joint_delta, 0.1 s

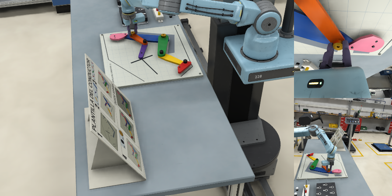R joints 94 75 -64 71 41 85 -17, -283 -543 46, 0 0 -100, 24 -97 0, 23. Torso joints 523. Base. Camera 1469 -710 1061, -76 10 -64, 17 98 -5

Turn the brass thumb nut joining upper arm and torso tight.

R491540429492541564747477 B500500500
